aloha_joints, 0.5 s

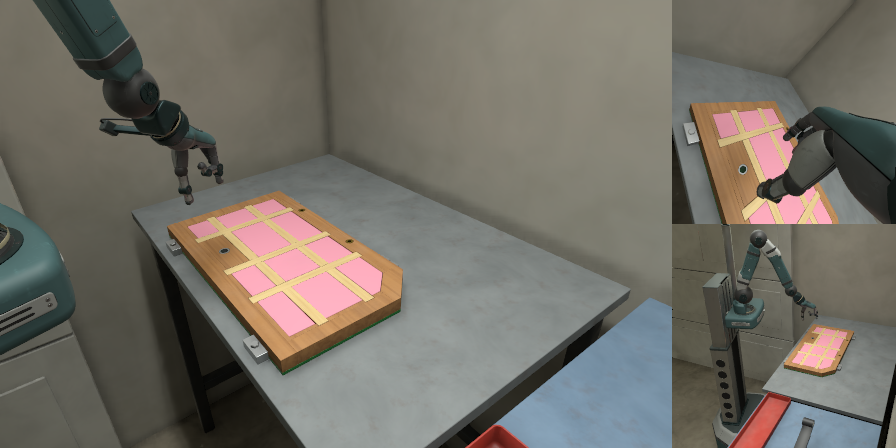R joints -13 13 144 -16 -2, 454 106 184, 4 -1 -100, 97 25 3, 49, tips 15 3 124, 15 90 126, 6 44 74. Torso joints 745. Base. Camera 11 -601 524, 66 58 -48, 64 -77 -5
[-0.229, 0.232, 2.507, -0.276, -0.032, 0.52, 0.015, 0.003, 0.124, 0.015, 0.090, 0.126, 0.006, 0.044, 0.074, 0.745, 0.000, 0.000, 0.000]

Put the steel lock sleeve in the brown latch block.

done
